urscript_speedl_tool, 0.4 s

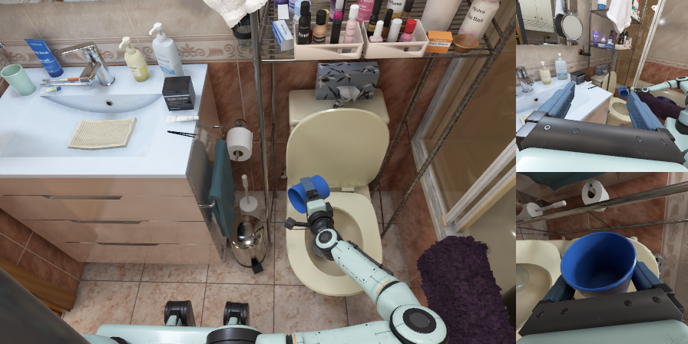R 104 885 535, -17 36 92, -11 -93 34, 87. L -603 486 379, 83 7 55, 54 8 -83, 94. Camera 1583, -5 82 57, 100 6 0

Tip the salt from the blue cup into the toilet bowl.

speedl(in_tool([0.129, 0.135, -0.012, 0.13, 0.44, 0.53]), a=5) # right
rq_move(44) # right
speedl(in_tool([0.000, 0.000, 0.000, 0.00, 0.00, 0.00]), a=5) # left
rq_move(0) # left
